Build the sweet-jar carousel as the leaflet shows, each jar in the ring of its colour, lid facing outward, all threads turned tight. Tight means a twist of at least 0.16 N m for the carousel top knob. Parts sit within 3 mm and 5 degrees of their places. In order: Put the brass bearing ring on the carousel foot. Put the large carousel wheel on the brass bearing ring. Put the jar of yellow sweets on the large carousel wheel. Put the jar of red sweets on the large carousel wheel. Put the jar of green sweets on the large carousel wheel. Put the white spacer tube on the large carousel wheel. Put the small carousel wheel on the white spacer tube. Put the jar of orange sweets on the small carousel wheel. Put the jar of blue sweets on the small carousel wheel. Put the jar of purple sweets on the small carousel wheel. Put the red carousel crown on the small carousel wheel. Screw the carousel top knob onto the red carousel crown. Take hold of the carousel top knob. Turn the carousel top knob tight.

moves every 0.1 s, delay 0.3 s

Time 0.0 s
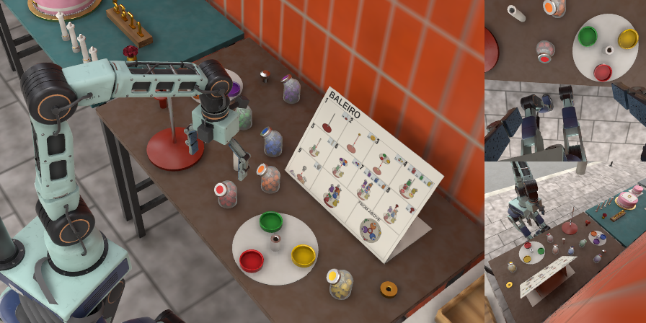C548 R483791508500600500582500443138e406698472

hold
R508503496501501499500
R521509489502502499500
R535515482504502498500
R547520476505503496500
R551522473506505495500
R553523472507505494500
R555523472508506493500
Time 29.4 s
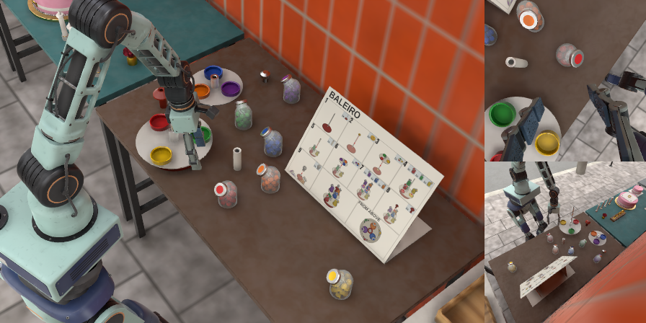C548 R474816536513599498491499400080e435675495

R547503458500499506500e531514468
R547503459500499504500
R547504460
R547504460
R547504460
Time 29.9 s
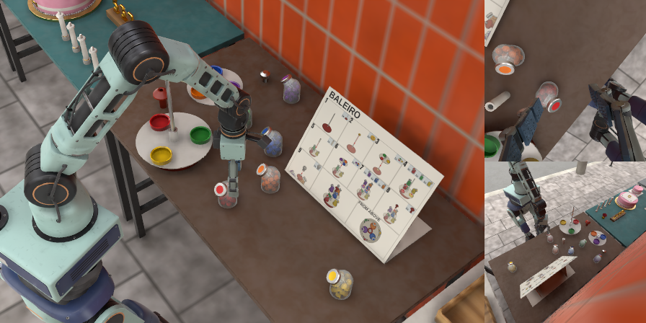C548 R499817513500600499494499400080e453683477

R546504460
R546505460e519521477
R547505460
R547505459
R546506460
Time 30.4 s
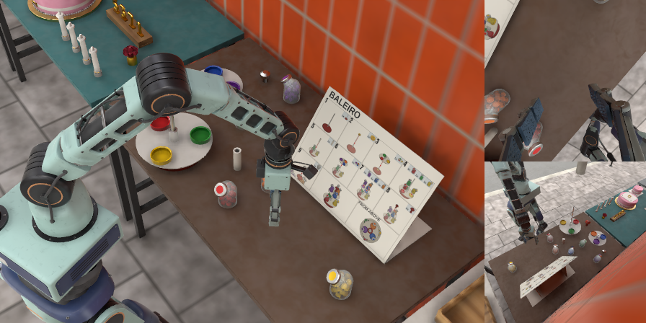C548 R522819493499600499494499400080e462690468

R547507459
R547507460
R545508462
R536511468500501499500
R528512476
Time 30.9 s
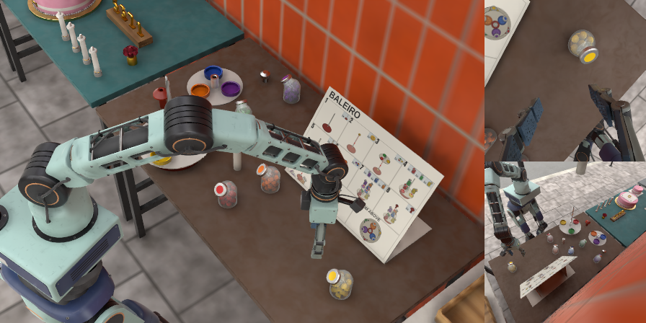C548 R550823468499600499494499400080e475710456

R516508488
R505502497
hold
hold
R500509500
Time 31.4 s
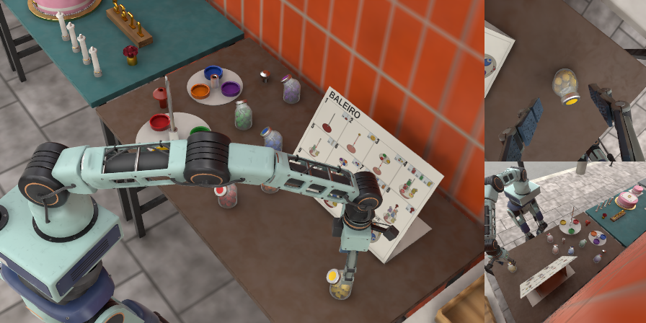C548 R562827458499600499494499400080e481725453

R500518499501499499500e502509493
R500526499
R500530499
R499532501
R500529501
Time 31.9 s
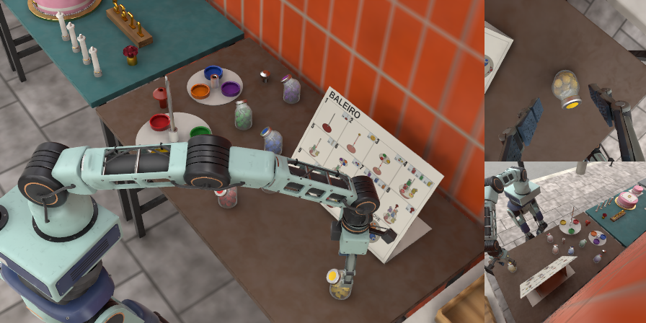C548 R562832458500600500495500400080e481727452

R500522499
R500515499
R500508500
hold
hold
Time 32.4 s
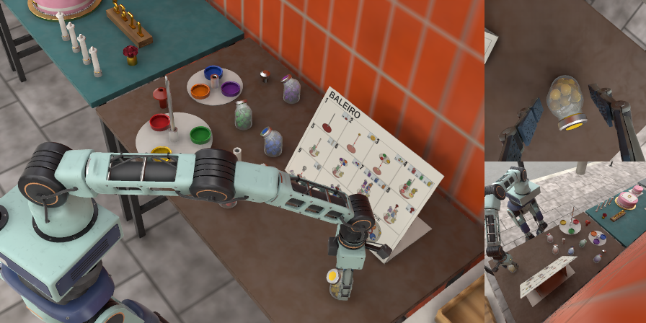C548 R562847457500600500495500400080e484737452

R500500500500500500464
hold
hold
hold
hold
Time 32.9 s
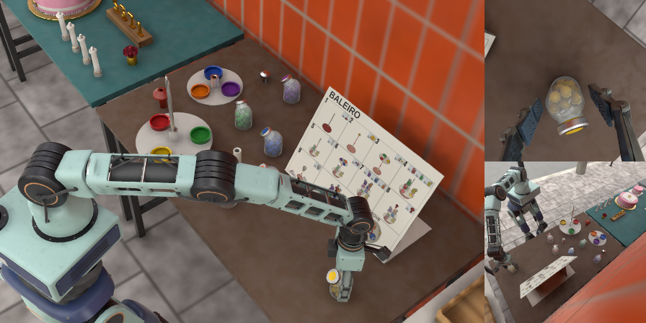C548 R562848457500600500495500400076e484738452

hold
hold
hold
R500485500
R499472501
R497469505500499500500
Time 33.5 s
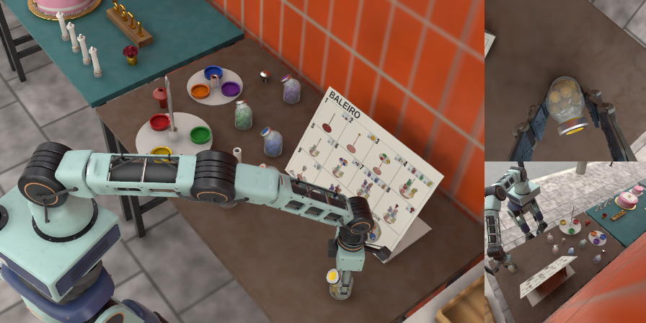C548 R562848457500600500495500400054e484738452

R492476513500497500500
R484479526500495500500
R476479538500493501500
R471479546500492501500e488465514
R469479549500491501500e487467515
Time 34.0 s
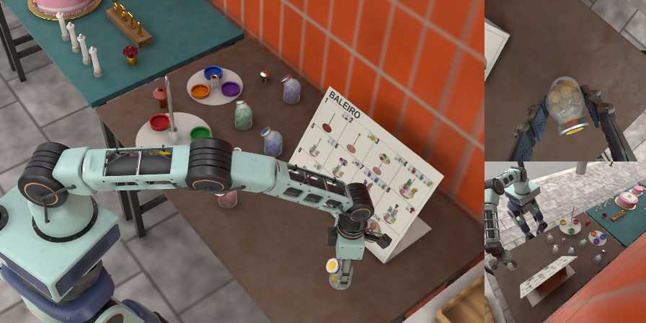C548 R560837460501600500497500400054e482727453

R468480551500490501500e486470517
R467480552500489501500e486473519
R466482552501488501500
R466483550501488501500
R464484548500488501500
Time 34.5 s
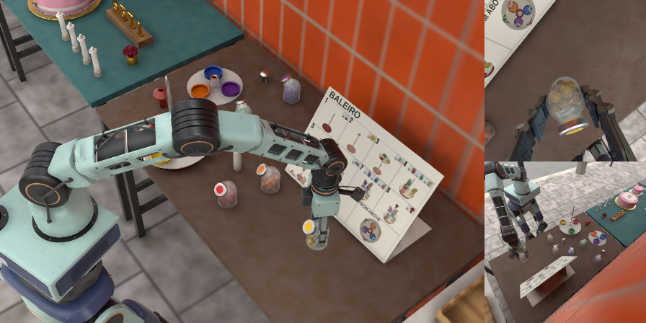C548 R545826485501600499512499401054e475708461

R461485548500488500500
R458488546500488500500
R456490543500487501500
R455492541500487501500e486488515
R452494539500487501500e487489514
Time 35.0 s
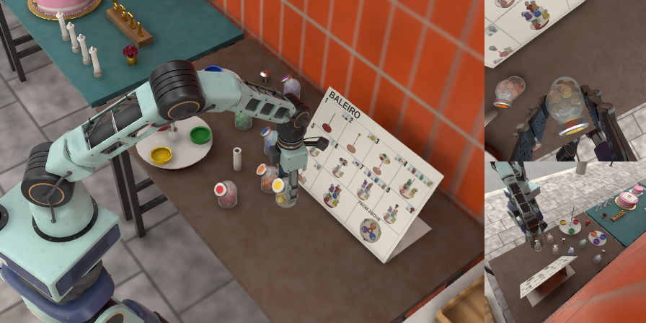C548 R525817512501600500535500406054e466695473

R449497537500488501500
R447499536501488501500
R445501533500488501500
R445503529500488500500
R444505527500488500500
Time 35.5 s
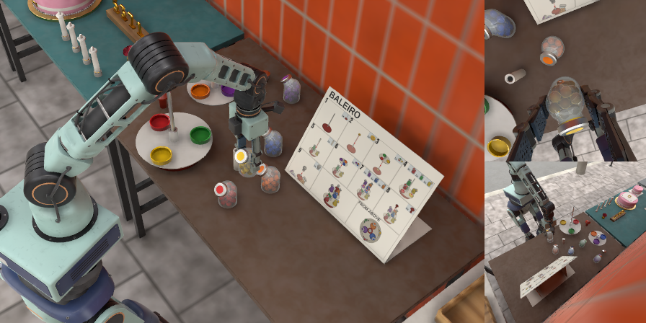C548 R497814537501600500558500418054e456686484

R442506526500489501500e487497518
R443508524500490501500
R443509524500490501500
R445510524500491500500
R449512522500492500500
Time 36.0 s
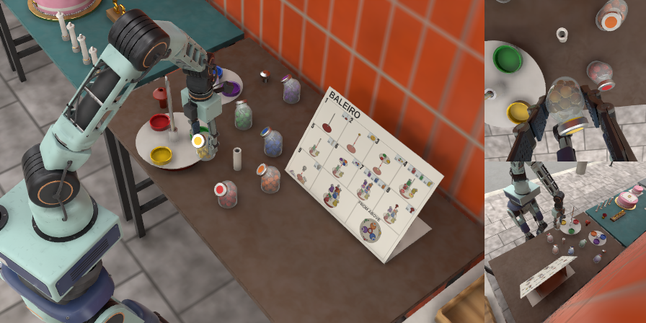C548 R469816551501600500573499432054e448684494

R460514517501494501500
R473514512501497501500
R487509506
hold
hold
